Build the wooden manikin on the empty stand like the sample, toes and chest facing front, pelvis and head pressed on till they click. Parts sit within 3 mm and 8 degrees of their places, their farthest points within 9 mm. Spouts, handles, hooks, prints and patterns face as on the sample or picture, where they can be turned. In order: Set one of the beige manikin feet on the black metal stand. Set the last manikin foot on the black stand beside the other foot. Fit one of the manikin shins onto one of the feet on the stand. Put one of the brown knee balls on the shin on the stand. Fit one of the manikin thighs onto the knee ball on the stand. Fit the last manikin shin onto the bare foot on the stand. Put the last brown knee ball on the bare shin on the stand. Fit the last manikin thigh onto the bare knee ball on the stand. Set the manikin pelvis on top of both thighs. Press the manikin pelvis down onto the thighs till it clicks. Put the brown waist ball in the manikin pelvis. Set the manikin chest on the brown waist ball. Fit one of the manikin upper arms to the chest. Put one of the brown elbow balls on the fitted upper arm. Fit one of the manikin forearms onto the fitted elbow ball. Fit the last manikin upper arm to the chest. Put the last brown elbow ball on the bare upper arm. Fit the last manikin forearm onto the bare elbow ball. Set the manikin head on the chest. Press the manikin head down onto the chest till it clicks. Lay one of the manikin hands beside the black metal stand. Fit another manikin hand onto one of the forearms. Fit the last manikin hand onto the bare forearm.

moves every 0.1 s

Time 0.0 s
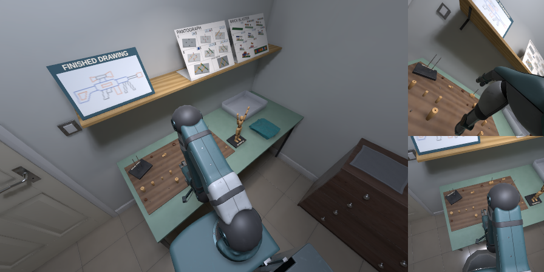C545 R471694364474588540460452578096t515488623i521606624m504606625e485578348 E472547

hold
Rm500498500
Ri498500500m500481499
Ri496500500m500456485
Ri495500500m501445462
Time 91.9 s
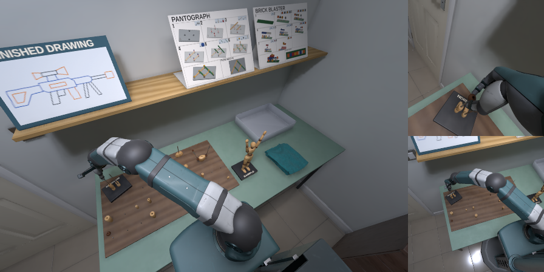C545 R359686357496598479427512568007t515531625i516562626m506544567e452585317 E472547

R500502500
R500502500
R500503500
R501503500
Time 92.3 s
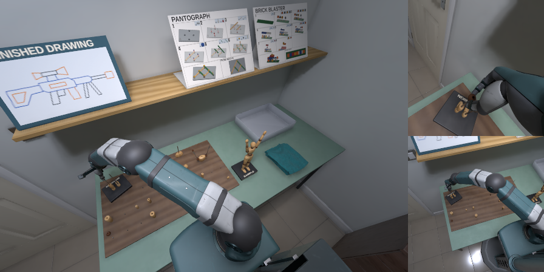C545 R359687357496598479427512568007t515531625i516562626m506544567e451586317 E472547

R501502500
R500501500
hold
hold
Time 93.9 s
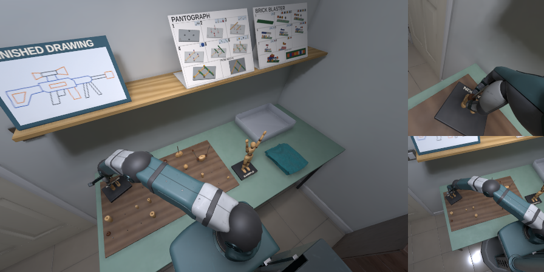C545 R359707356496597477429514569007t516532624i515563626m506544567e448601319 E472547

Rt500504499i500495499
Rt500501500i500498500
Rt500499500i500501500
Rt500497500i500503500
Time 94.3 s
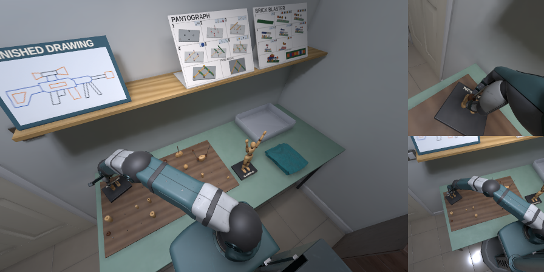C545 R359707356496597477429513569008t515531624i515564626m506544567e448601319 E472547

Rt500495500i500505500
Rt500490500i500510500m500500502
Rt500492500i500508500m500499504
Ri500504499
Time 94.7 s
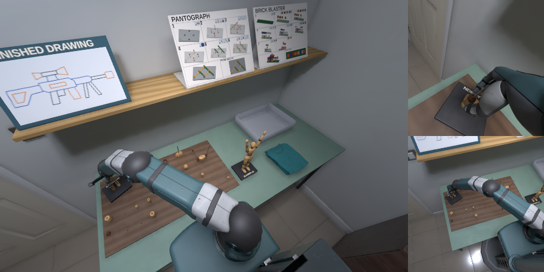C545 R359707356496597477429514569019t515524624i515571626m506544568e448601319 E472547

Rm500500505
hold
hold
hold
hold
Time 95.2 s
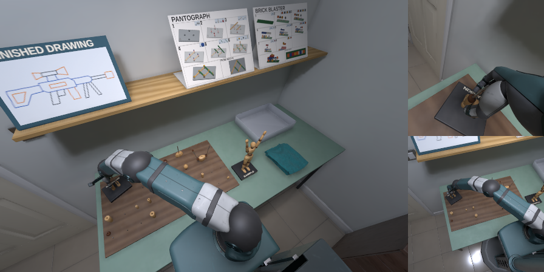C545 R359707356496597477429513569022t515521624i515573625m506543574e448601319 E472547

hold
R501498500
R500489500
R500479500
R500472500
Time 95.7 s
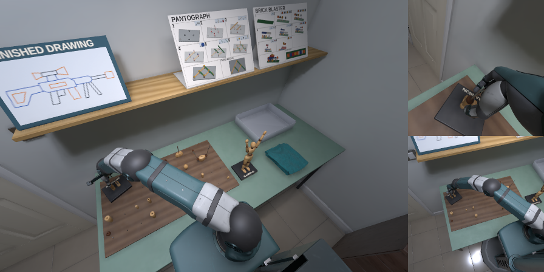C545 R359702356496597477429513569022t515521624i515573625m506543574e449597318 E472547

R500469500
R500468500
R501467500
R509469495501499501500
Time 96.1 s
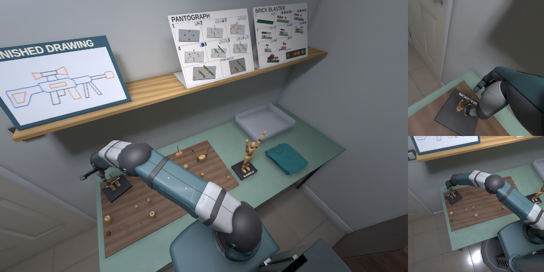C545 R359689356496597477429513569022t515521624i515573625m506543574e451588317 E472547

R520473490502498502500
R535482483502498502500
R546490478502498502500
R551496476502498502500
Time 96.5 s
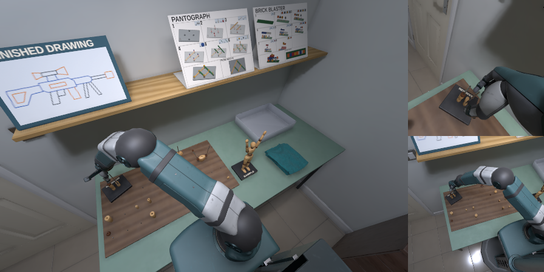C545 R372681350493598481427508568022t515521624i515573625m506543574e458569314 E472547

R551499476502499501500
R551502476501499501500
R551506476501499501500
R550511476502499501500
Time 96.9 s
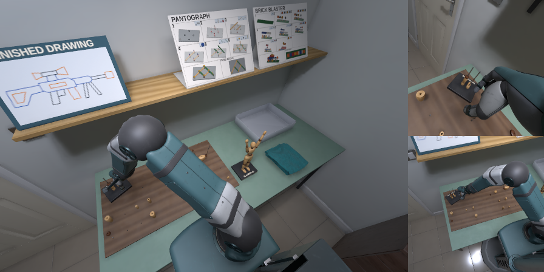C545 R394681340490598483426504567022t515521624i515573625m506543574e467557310 E472547

R549517477
R546523478501499500500
R543528480501499500500
R540534481501499500500
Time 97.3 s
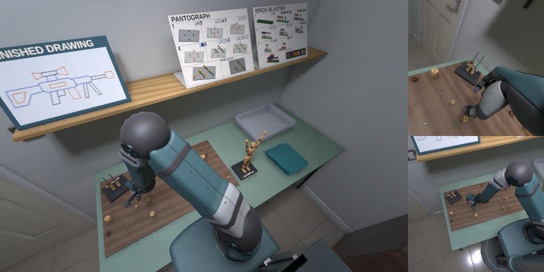C545 R412689332489598485425502566022t515521624i515573625m506543574e468555309 E472547

R537538483
R532541485501500501500
R527541487
R522535490
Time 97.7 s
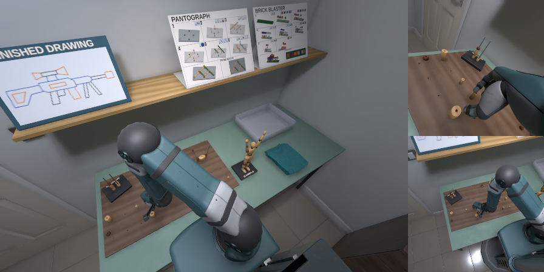C545 R428707324488598487424500566022t515521624i515573625m506543574e459568314 E472547

R516526493
R509514496
hold
hold
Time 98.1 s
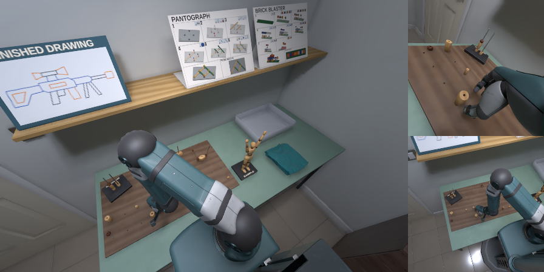C545 R432714322488598487425500566022t515521624i515573625m506543574e456576317 E472547

R500500500
R500501499
R497506496500498500500
R494510493500497500500
R492511491500497500500
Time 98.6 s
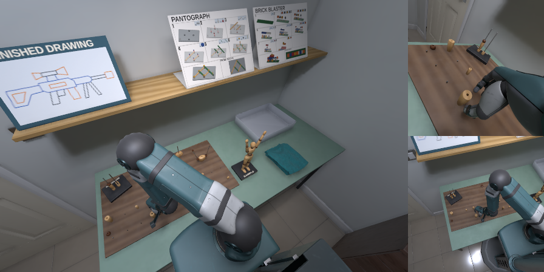C545 R431717321489599487423500564022t515521624i515573625m506543574e454578316 E472547

R493510492500497500500
R496506495
R499502498
hold
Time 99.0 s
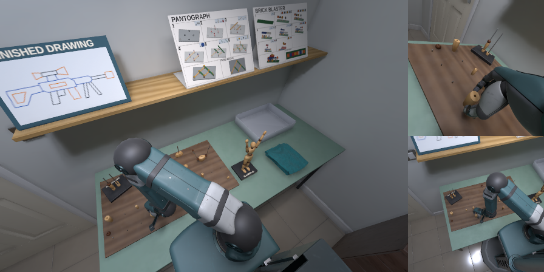C545 R429720319489598486421500562022t515521624i515573625m506543574e452581314 E472547

hold
R500500500t500505500i500496500
hold
Rt500505500
Rt500504500i500496500
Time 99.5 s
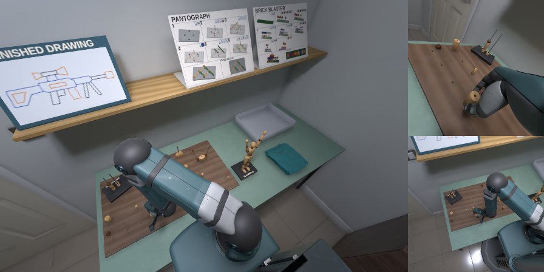C545 R429720319489598486421500562016t515525624i515570625m506543574e452581314 E472547

Rt500504500
Rt500504500i500496500
Rt500504500i500496500
Rt500502499i500498499
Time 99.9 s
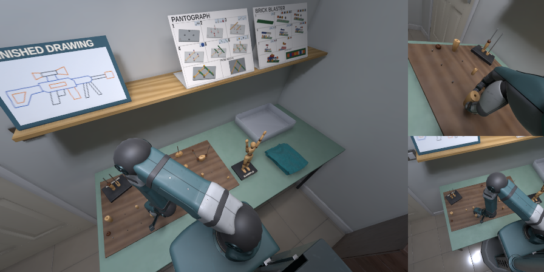C545 R429720319489598486421500562012t516528625i515567625m506543574e452581314 E472547

Rt500506498i501494498m500500498
Rt500509497i501491497m500500497
R500495500m500500497
R500485500m500500497
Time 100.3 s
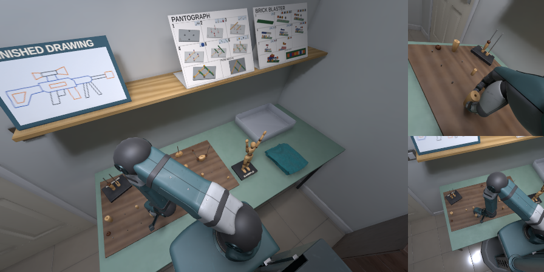C545 R429718319489598486421500562010t515529624i515566625m506544571e453580314 E472547

R495478503m500500497
R487475507m500500497
R476475513m500500497
R466476518
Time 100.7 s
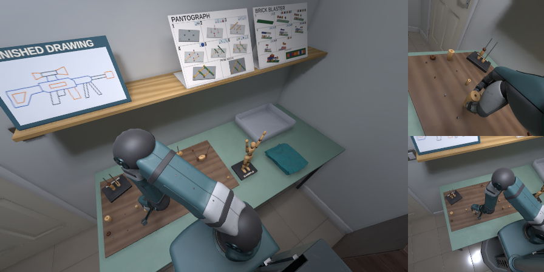C545 R423709322489599487421500562010t515529624i515566625m507544568e457570312 E472547

R460476522500501500500m500500497
R459475523
R459475523
R459475523m500501498
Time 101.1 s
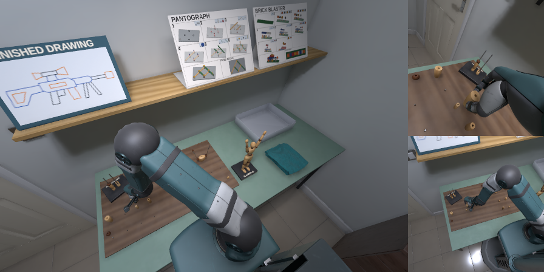C545 R404697332489599487422500563010t515529624i515566625m507544565e461564311 E472547

R459475523
R458475523
R458475523500501500500
R459475523
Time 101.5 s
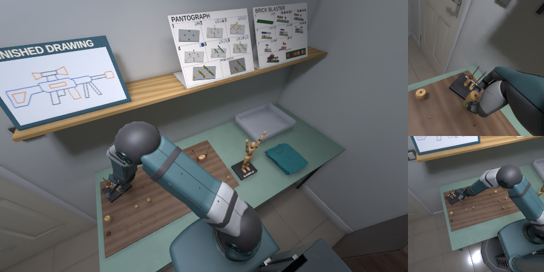C545 R386687342490599486422501563011t515529624i515566625m507545563e462563311 E472547

R459475522
R459476522
R460477522
R462477521
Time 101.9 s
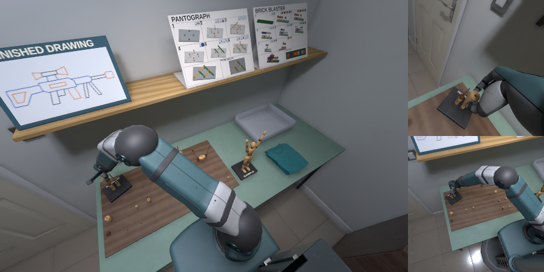C545 R369677351490599486423501563011t515529624i515566625m507545563e459567313 E472547

R467480518
R474484515
R483489510
hold
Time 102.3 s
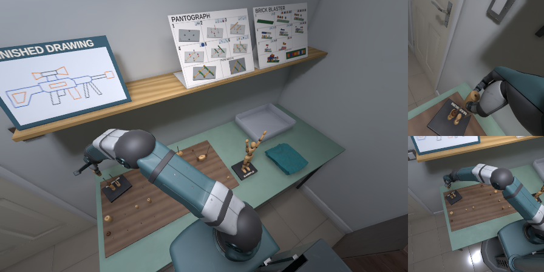C545 R359670356490599487423501563011t515529624i515566625m507545563e456573314 E472547

R499499501
R500500500500500501500
hold
hold
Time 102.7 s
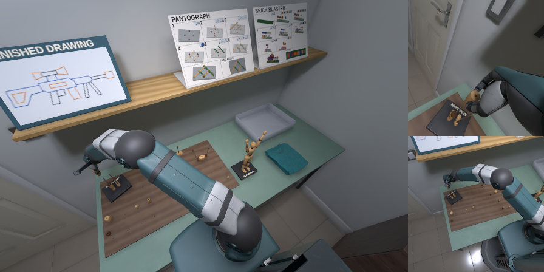C545 R359671356489599487423500563011t515529624i515566625m507545563e456573314 E472547

R501507499
R501515499
R500517499501500501500
R500514500
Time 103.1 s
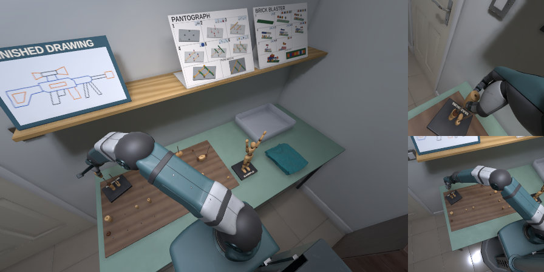C545 R359676356488598487423499563011t515529624i515566625m507545563e455575315 E472547

R501511500
R501507500500500500500
R500504500
R500503500
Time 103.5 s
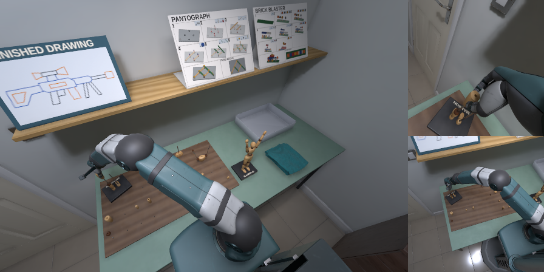C545 R359679356488599487423499563011t515529624i515566625m507545563e454577315 E472547

R500504500
R500504500
hold
hold
hold
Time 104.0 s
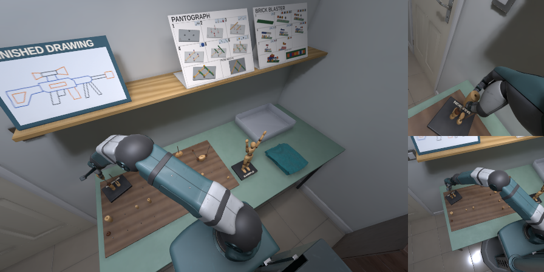C545 R359680356488598487423499563011t515529624i515566625m507545563e454578315 E472547

R500509500
R500519500
R500527500
R501529500
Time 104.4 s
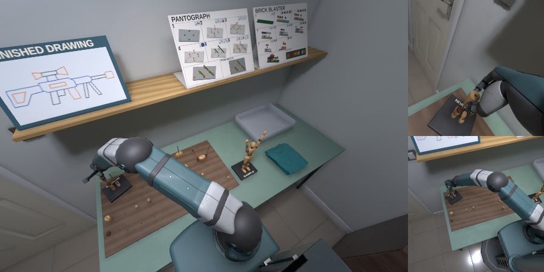C545 R359687356488599487423499563011t515529624i515566625m507545563e452583316 E472547

R501524500
R500517500
R500509500
hold
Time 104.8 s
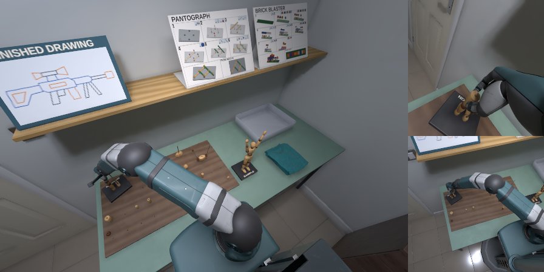C545 R359695356488598487423499563011t515529624i515566625m507545563e451588317 E472547

hold
Rt501506499i501494499
Rt500502500i500498500
Rt500499500i500501500
Rt500497500i500503500
Rt500496500i500504500
hold
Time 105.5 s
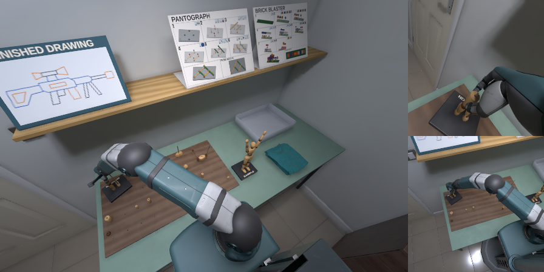C545 R359695356488598487423499563015t515526624i515569625m507545563e450588317 E472547

Rt500496500m500499504
Rt500496500i500502500m500500506
Rm500500506
Rm500500506
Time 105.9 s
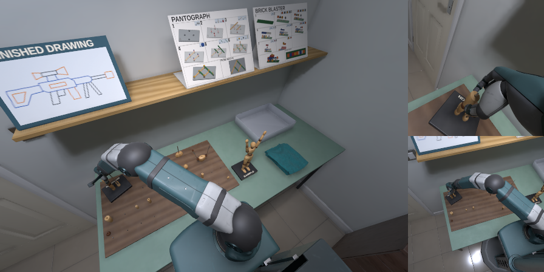C545 R359695356488598487423499563021t515522624i515572625m507544569e450588317 E472547

Rt500498500i500501500m500499505
hold
R501499501
R505494506500501500500m500500501
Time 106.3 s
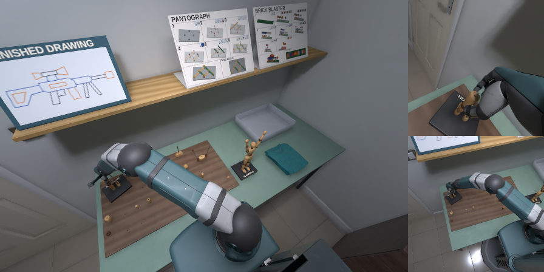C545 R359695356488598487423499563022t515521624i515573625m507543573e451588317 E472547

R510487511500502500500
R514477514499504501500
R518469514499506502500
R530470511498508502500
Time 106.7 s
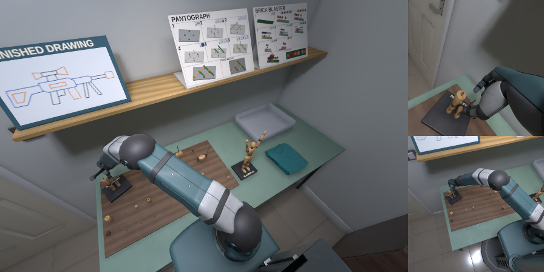C545 R365686361486598487426498568023t515520624i515573625m507543574e455579318 E472547

R542476507497509503500
R550488503497510504500
R553500500497510504500
R553509498497510503500
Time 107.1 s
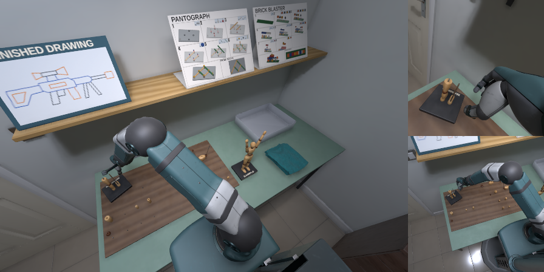C545 R384680363478597486437497578023t515520624i515573625m507543574e464565319 E472547

R553513496497509502500
R552516495498509502500
R552517495498509503500
R551517495498509503500
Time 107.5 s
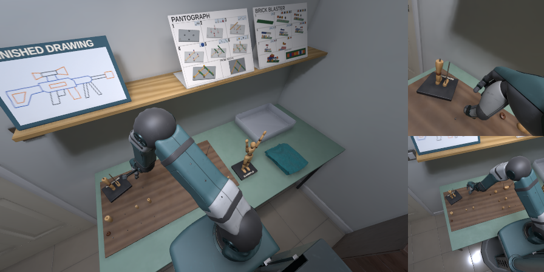C545 R406687361472595486448497586023t515520624i515573625m507543574e470560321 E472547

R552516496498510503500
R552517496498510503500
R552517495498510503500
R552517495498511503500
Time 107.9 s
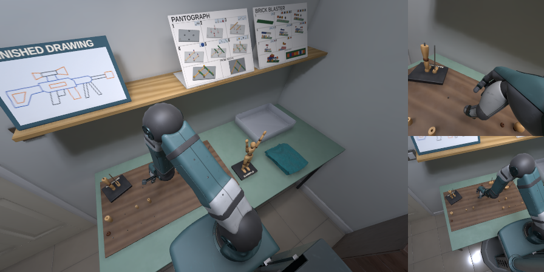C545 R425693359466593488460497592023t515520624i515573625m507543574e474561326 E472547

R551517495498512503500
R552517495498512503500
R552517495499513503500
R552517495499514504500
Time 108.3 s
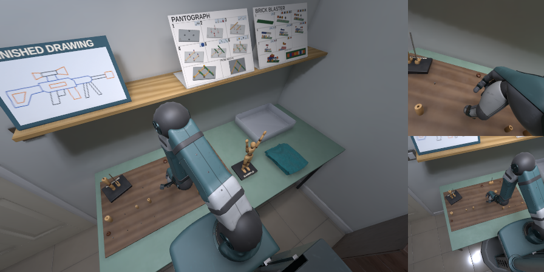C545 R449700356459591493479498598023t515520624i515573625m507543574e477567335 E472547

R552517495499515504500
R552517495499515503500
R552517495499516503500
R552517494500517504500
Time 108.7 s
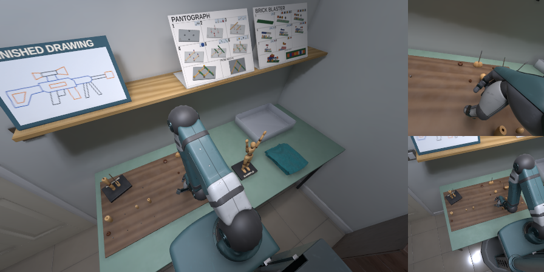C545 R470708354453588502502499600023t515520624i515573625m507543574e484579348 E472547

R550517494500518504500
R547516495500517503500
R542514495500516503500
R534511496500513502500
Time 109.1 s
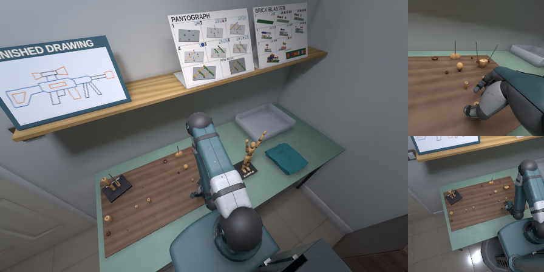C545 R490714352450586514527500596023t515520624i515573625m507543574e496595359 E472547

R525508497500510501500
R514504498500506501500
hold
hold
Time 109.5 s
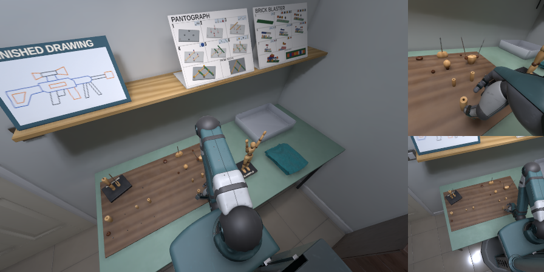C545 R496716351450585519536500593023t515520624i515573625m507543574e502601362 E472547

hold
R502500499501502502500t500501500i500499500
R503499496502504504500t501505500i501495500m500500499
R504499494503505505500t500501500i500499500m499500500
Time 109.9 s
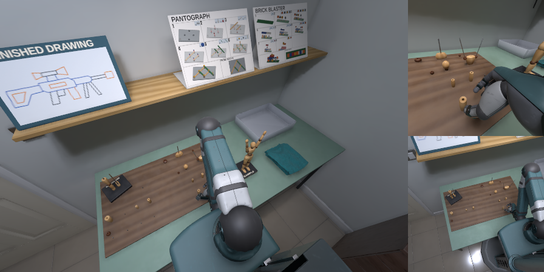C545 R497716350449583521539500592021t515522624i515572625m507543574e503603363 E472547

R505499493503506506500t500505500i500496500m500500499
R505499493503506506500t500501500i500499500m500500501
R504498494503505505500t500504499i500495499m500500499
R502499497502503503500t500499500i500501500m500500501
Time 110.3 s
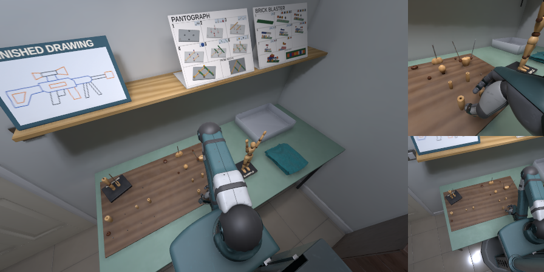C545 R499715348444578529546500589015t515525624i516569625m506543573e504611364 E472547

R501500499
Rt500498501
hold
R499501501
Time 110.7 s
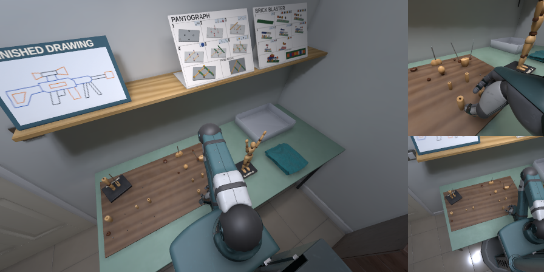C545 R499715348443577530547500588018t515524624i516570625m506543574e505612364 E472547

R495504503500498500500
R490508504500497500500
R488510505500496500500
R488510506500496500500
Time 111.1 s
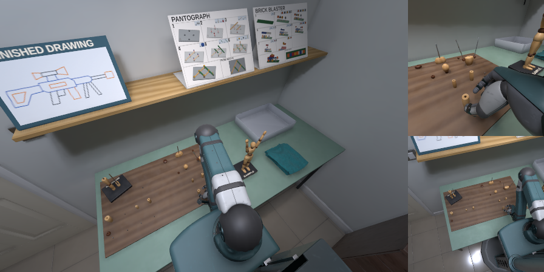C545 R495718349442577527542500591018t515524624i516570625m506543574e501613363 E472547

R488509505500496500500
R490508504499497500500
R494505503
hold
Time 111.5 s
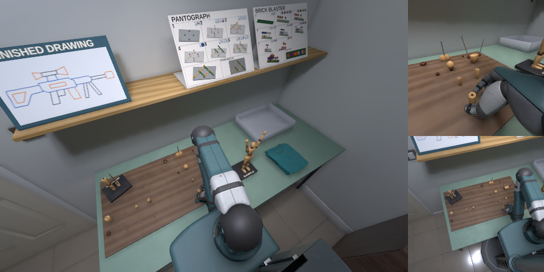C545 R492721351441577525539500592018t515524624i516570625m506543574e498613362 E472547

hold
hold
Rt500506500i500497500
hold
Rt500506500i500496500
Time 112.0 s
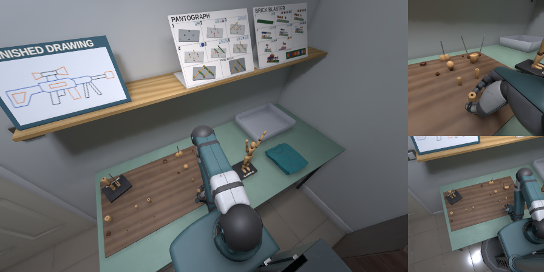C545 R492721351441577525539500592012t515529625i516568625m506543574e498613362 E472547

Rt500505500i500496500
Rt500504500
Rt500504500i500496500
Rt500500499i500496500
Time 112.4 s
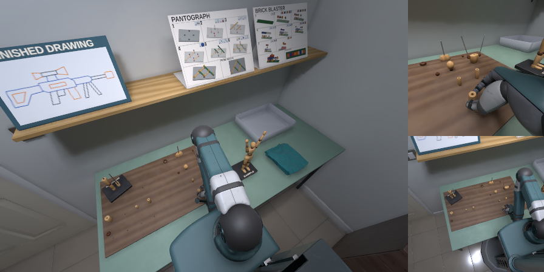C545 R492721351441577525539500592006t515532625i516565625m506543574e498613362 E472547

Rt500502499i500498499
Rt500507498i500495498m500500498
Rt501512497i501492498m500500497
R500495500i501492498m500500497
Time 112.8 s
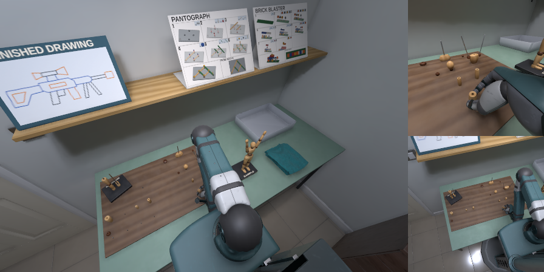C545 R492721351441577525539500592004t515534624i515564625m507543572e498613362 E472547

R500485500m500500497
R494478500500498500500i502490497m500500497
R483477502500494500500m500500497
R470479504501490500500i501491497m500500497
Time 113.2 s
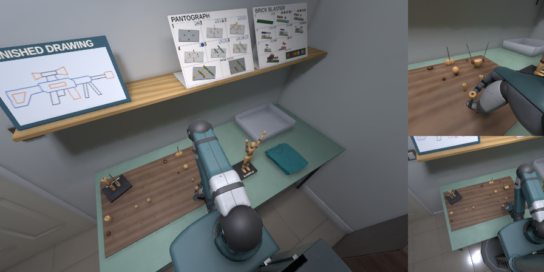C545 R487712351440577521534500594004t515534624i516564625m507543568e495603361 E472547

R459481505500487500500
R453481505500486500500m500500497
R450481506500486500500
R450481505500487500500m500500497
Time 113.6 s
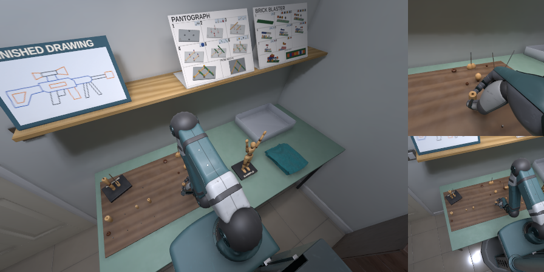C545 R467704354437577509515500599004t515534624i515564625m507543565e482587350 E472547

R449481505500488501500
R450481505500489501500
R450481505500490500500m500501499
R450480505500490500500
